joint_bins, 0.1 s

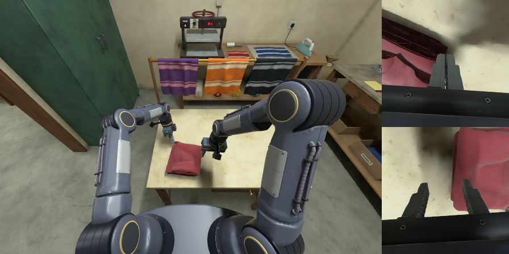R joints -25 39 -16 113 0 31 12, 413 -90 942, 0 17 -98, 0 98 17, 49. L joints 5 75 14 52 -21 76 -74, 558 115 852, -36 -20 -91, 93 0 -37, 2. Torso joints 591. Base. Head 0 50. Camera 51 0 1600, 64 0 -77, 0 -100 0

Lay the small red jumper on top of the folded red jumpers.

128 128 128 128 128 128 128 113 128 120 128 143 126 113 131 0 128 128 128 128 128 128
